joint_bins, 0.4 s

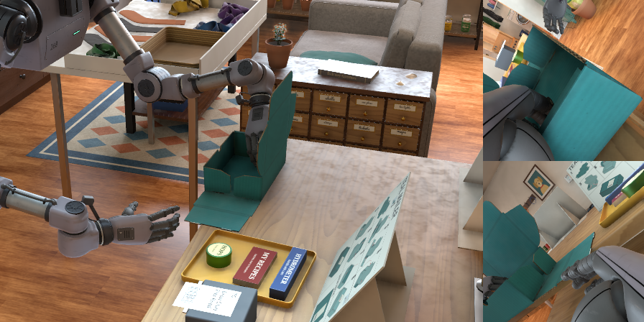R joints -12 34 93 130 -44 -17, 431 -238 841, 13 99 -10, 99 -12 6, 96, tips 15 -13 123, 26 106 124, 5 106 125, -16 106 122, -39 99 105. L joints 35 -9 77 29 -92 -93, 623 103 862, 38 -1 -93, 10 99 3, 73, tips 15 -3 124, 24 -91 125, 5 -91 125, -15 -91 122, -37 -91 108. Torso joints 440. Base. Camera 1059 -1665 1781, -24 85 -46, 96 29 2

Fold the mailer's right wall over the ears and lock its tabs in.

128 122 115 145 125 123 255 128 128 128 128 128 128 128 128 128 128 128 128 128 128 128 128 128 128 128 128 128 195 128 128 128 128 128 128 128 128 128 128 128 128 128 128 128 128 128 128 128
